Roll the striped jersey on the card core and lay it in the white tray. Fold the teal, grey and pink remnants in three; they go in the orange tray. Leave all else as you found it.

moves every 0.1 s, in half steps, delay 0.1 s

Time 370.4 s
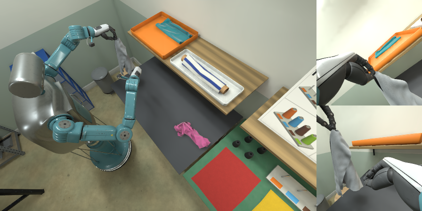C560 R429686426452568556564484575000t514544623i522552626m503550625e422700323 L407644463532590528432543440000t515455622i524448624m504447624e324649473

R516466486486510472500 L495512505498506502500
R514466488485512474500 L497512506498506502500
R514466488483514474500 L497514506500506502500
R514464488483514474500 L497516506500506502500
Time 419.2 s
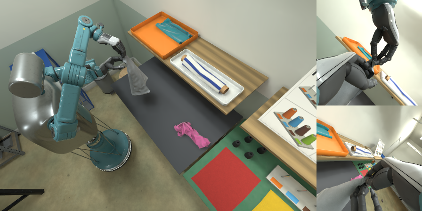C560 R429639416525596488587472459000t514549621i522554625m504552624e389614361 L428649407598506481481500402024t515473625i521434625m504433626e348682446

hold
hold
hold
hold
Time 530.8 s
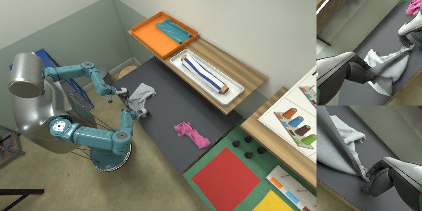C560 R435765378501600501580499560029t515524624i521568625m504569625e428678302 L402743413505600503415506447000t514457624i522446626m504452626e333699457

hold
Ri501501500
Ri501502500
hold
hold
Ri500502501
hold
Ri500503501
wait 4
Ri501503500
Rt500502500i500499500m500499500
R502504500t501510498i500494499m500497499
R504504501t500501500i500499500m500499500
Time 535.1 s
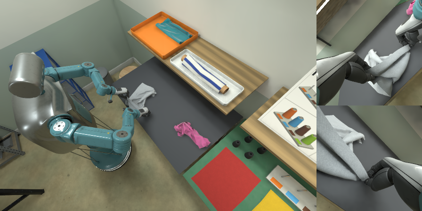C560 R438765380500600501580499560000t516547621i522553624m505553623e429678304 L402743413505600503415506447000t514457624i522446626m504452626e333700457

R502484500t504525486m500492496 L499488508
R501468504500498500500 L498480512
R499454506500496498500 L498474516
R499444508i497481490 L495468520502498500500
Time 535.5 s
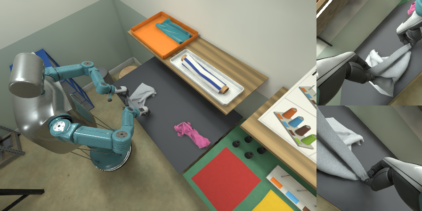C560 R438759381501600501579499561000t515547621i522553624m504553623e429675302 L401739415505600503415506447000t514457624i522446626m504452626e332698459

R497440510503498496500e503466494 L495466522502498498500
R496438512505498495500e501472494 L495464526503500496500
R494440513505498495500e501474494 L494464527503500496500
R492440515503498494500 L494464529503500496500
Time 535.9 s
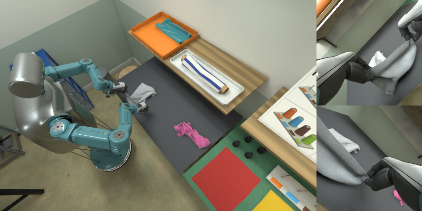C560 R437746383504600504578494562000t515547621i522553624m504553623e429669300 L400731420507600505416508447000t514457624i522446626m504452626e330694463

R491440519503498494500 L494464529503500496500
R491440521505498495500 L494464529503500494500e487476524
R489440521505498495500 L494464529503500496500
R489440521505498495500 L494462531503500496500
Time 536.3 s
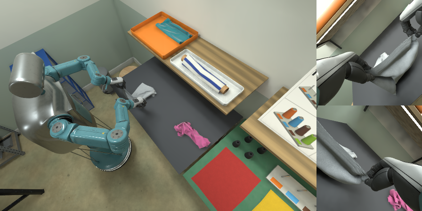C560 R435733387508599507577489563000t515547621i522553624m504553623e430664301 L399724427510599507416512447000t514457624i522446626m504452626e328690468

R489440521505498495500 L494462531503500496500
R489440521503496494500e501470510 L494462529503500494500
R491442521503496494500e500466512 L496460530505500495500
R491440521504498497500 L496456530
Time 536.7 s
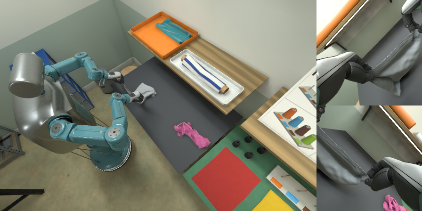C560 R433721392512599510575484564000t515547621i522553624m504553623e430659303 L398715433514599509416517448000t514457624i522446626m504452626e324685472

R493442521504500497500 L496456530503500496500
R495442522505500495500 L496454530503500494500
R495442524505498495500 L496452530505500495500
R495440526505498495500 L498450530505500495500
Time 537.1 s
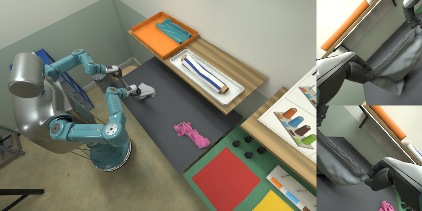C560 R432708397515598513574480564000t515547621i522553624m504553623e430654305 L397705440517598511417521448000t514457624i522446626m504452626e321681475

R497440526503500494500e497466520 L498448530503500494500e486470516
R497442526503500494500e495464522 L498448530503500494500e484468516
R497442526505500495500 L498446530503500494500
R499442524505498495500 L500444528505500495500
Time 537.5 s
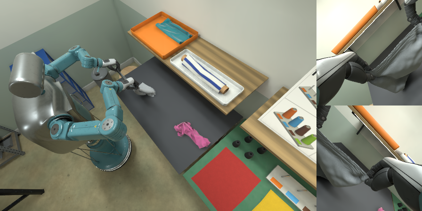C560 R431695402519597516573475564000t515547621i522553624m504553623e429647310 L397694446522597513418525449000t514457624i522446626m504452626e317675478

R501442522505498495500 L501444526505500495500
R503442521504500497500 L501444524503498494500
R503440521504500497500 L501444522503498494500
R504440519505500495500e491468509 L503442521503500494500
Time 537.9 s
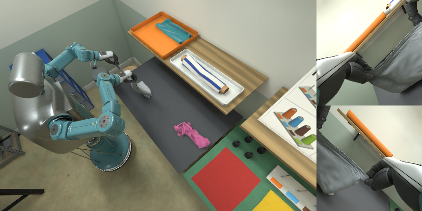C560 R431683407522596519572471563000t515547621i522553624m504553623e428642312 L397682451525595516419530449000t514457624i522446626m504452626e316669480

R504440515 L506442519503500494500
R506438513503500496500i497480490 L506440517503500494500
R506440515503500496500 L504440517503500496500e500466500
R506440513504500497500 L504440517503500496500e498462500
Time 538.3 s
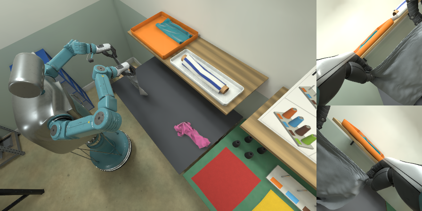C560 R432670410525595521571467563000t515547621i522553624m504553623e425636314 L398669455528594518420534450000t514457624i522446626m504452626e316663480

R508438513504500497500 L504440515503500496500
R509442511503500496500 L506442513503500496500
R509450509503500496500 L507448511503500496500
R507460507 L505458509503500496500
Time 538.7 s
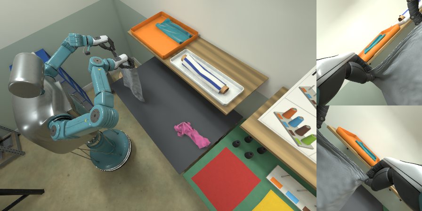C560 R434658413527593523570464562000t515547621i522553624m504552623e424632316 L399657458531593519421536450000t514457624i522446626m504452625e316657479

R505470505 L503468504
R502482502 L502482502
hold
hold
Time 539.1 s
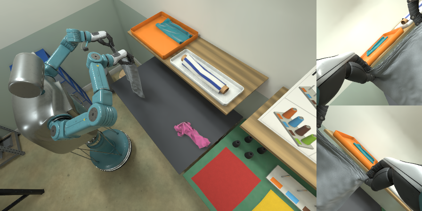C560 R435654414527593524570464562000t515547621i522553624m504552623e423630316 L399653459531593520421537451000t514457624i522446626m504452625e317654479

hold
hold
hold
hold
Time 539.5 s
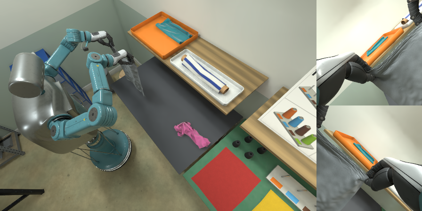C560 R435654414527593524570464562000t515547621i522553624m504552623e423630316 L400653459532593520422537451000t514457624i522446626m504452625e317654479

hold
hold
hold
hold
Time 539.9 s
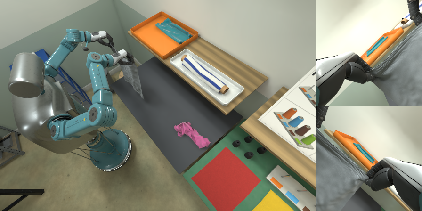C560 R435654414527593524570464562000t515547621i522553624m504552623e423630316 L400653459532593520422537451000t514457624i522446626m504452625e317654479

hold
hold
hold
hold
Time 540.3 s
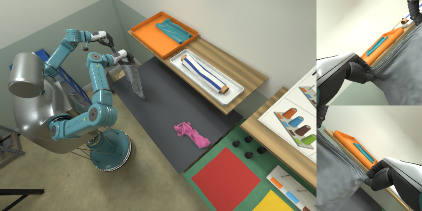C560 R435654414527593524570464562000t515547621i522553624m504552623e423630316 L400653459532593520422537450000t514457624i522446626m504452625e317654479

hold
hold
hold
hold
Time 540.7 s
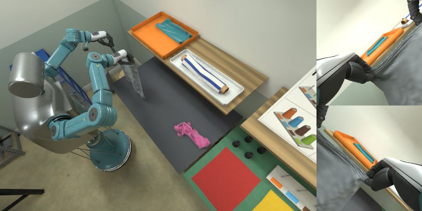C560 R435654414527593524570464562000t515547621i522553624m504552623e423630316 L400653459532593520422537450000t514457624i522446626m504452625e317654479

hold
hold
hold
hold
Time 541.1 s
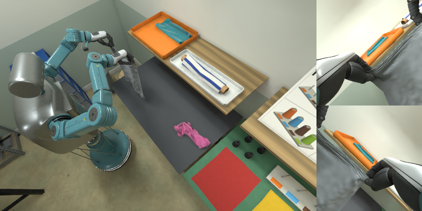C560 R435654414527593524570464562000t515547621i522553624m504552623e423630316 L400653459532593520422537451000t514457624i522446626m504452625e317654479

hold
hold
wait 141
R493502493 L493504495
R483504488502500498500e498496486 L483510490
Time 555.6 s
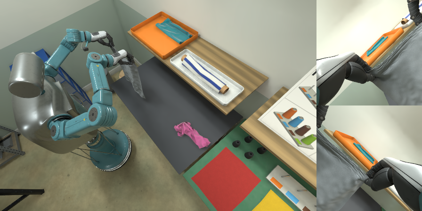C560 R434654413527593524570464562000t515547621i522552624m504552623e423631316 L399653458532593520422537450000t514457624i522446626m504452625e317655479

R474508480e496494481 L474516484
R469512476 L468520482
R466518471500498500500 L465528477
R464524471 L463534475500502500500
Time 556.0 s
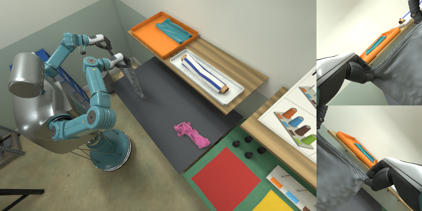C560 R428657408528593525569462562000t515547621i522552624m504552623e423630312 L393658454532593520422538451000t514457624i522446626m504452625e314657480

R464530471 L463538475
R463534473500500500500 L463540475e485508506
R465540475 L465544475e479498509
R471544478 L470544480e481500508
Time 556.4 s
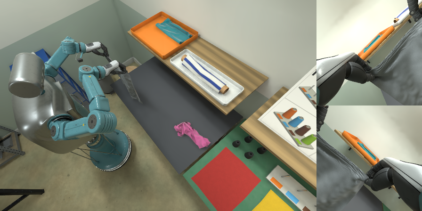C560 R420664402528592526568462562000t515547621i522552624m504552623e423632309 L385666449532592520421538451000t514457624i522446626m504452625e310659482

R483542488500500500500 L483542490e485508506
R502536500 L500538500
R520532515 L518534513
R535528525 L533530525
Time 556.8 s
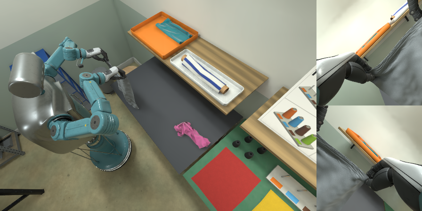C560 R420672402529592526568462562000t515547621i522552624m504552623e425635310 L385674448532593520421538451000t514457624i522446626m504452625e308662483

R544528532e509516511 L544526532
R550526535e506514517 L548524537
R552526537 L548526537
R550528535 L548528535
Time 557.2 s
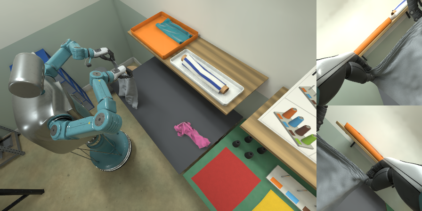C560 R430677409528593525569462562000t515547621i522552624m504552623e427639313 L394680455532593519421537451000t514457624i522446626m504452625e309666483

R544530532 L544530530
R539532527 L539534527
R537536525 L533536525
R535540525 L533538525
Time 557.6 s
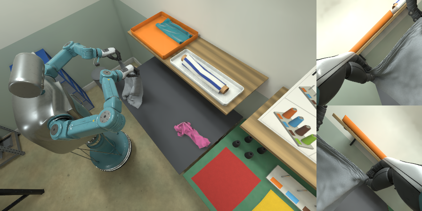C560 R438685416528593525569462562000t515547621i522552624m504552623e428644317 L402687461532593519421537451000t514457624i522446626m504452625e310671482

R535542525e506518519 L533540525
R533542525 L531542524
R531542522 L531542522
R531542522 L531544522
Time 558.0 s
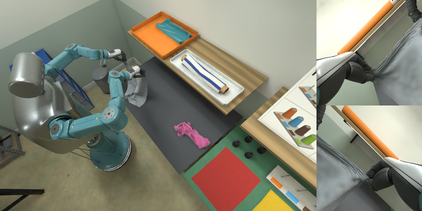C560 R445694421528593525569462562000t515547621i522552624m504552623e429649322 L409696467532593520421537451000t514457624i522446626m504452625e311675481

R532544520 L529544522
R529544522 L527542522
R529544522 L528542520
R530544520e499520520 L528544520
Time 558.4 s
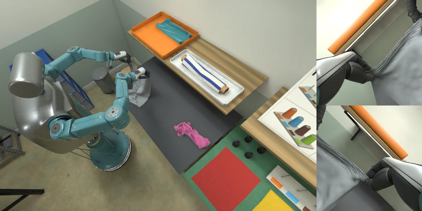C560 R451703426528593525569462562000t515547621i522552624m504552623e430655326 L415705471532593519421537451000t514457624i522446626m504452625e313680479

R528546518 L528546520
R528546518 L526546520
R524544517 L524544517
R522538515 L522538517
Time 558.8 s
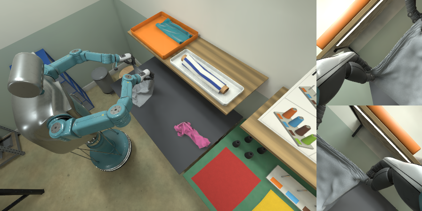C560 R457713430528593525569462562000t515547621i522552624m504552623e429660331 L421715475532593520421537451000t514457624i522446626m504452625e316684477

R517530512 L517530512
R511522508 L511522510
R505512505
L500504500
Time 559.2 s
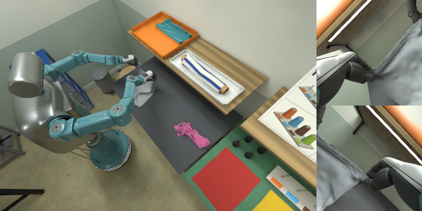C560 R460718432528592526568462562000t515547621i522552624m504552623e429664333 L423719477532593520421537451000t514457624i522446626m504452625e317686475

hold
L500500500
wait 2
B501500500
B507500500
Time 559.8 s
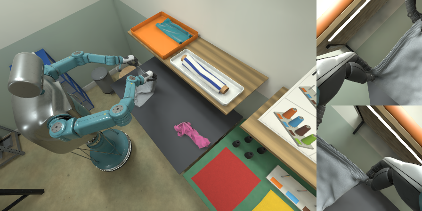C560 R460718432528592526568462562000t515547621i522552624m504552623e429664333 L423719477532593520421538451000t514457624i522446626m504452625e317686475

B519500500
B534500500
B546500499
B551500499
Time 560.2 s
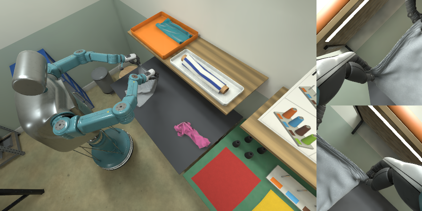C560 R468717438529592526568462562000t515547621i522552624m504552623e439664341 L431719483532593520421538451000t514457624i522446626m504452625e328686483

B547500500
B536500500
R496496497 B521500500
hold
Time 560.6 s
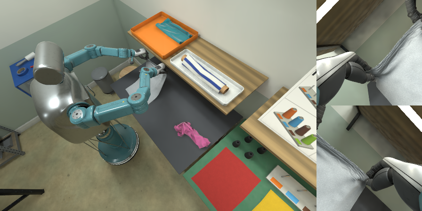C560 R484718450528593525569462562000t515547621i522552624m504552623e453664351 L447720495532593519421537451000t514457624i522446626m504452625e341686493

hold
hold
hold
hold
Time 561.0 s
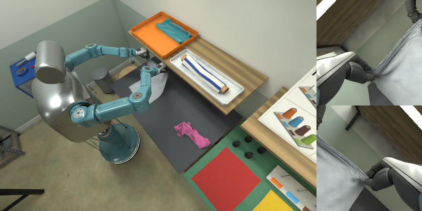C560 R483717449529592526569462562000t515547621i522552624m504552623e452664351 L447719494532593520421538451000t514457624i522446626m504452625e341686493

hold
hold
R500500500 L500500500
hold
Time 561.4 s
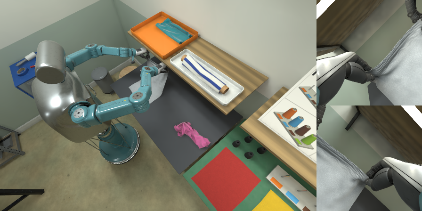C560 R483718449528592526569462562000t515547621i522552624m504552623e452664351 L447719495532593520421538451000t514457624i522446626m504452625e341686493

hold
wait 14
R504504503 L504504503
R507510505 L507510505
R511518508 L511516508
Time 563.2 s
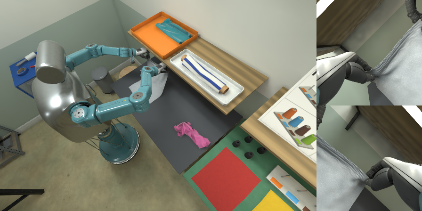C560 R484718450528592526569462562000t515547621i522552624m504552623e452664352 L448720495532593520421538451000t514457624i522446626m504452625e342687493

R515522508 L513520510
R517524508 L515526512
R517528510 L517528512
R517530510500500500500 L517530510
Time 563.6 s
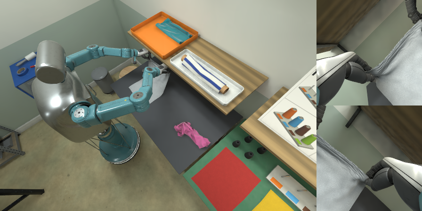C560 R487723452528592525569462562000t515547621i522552624m504552623e451668354 L451725497532593520421538451000t514457624i522446626m504452625e344689491

R517532510 L515530510
R515534508 L515532510
R515536508 L515534510
R515538508 L515540508
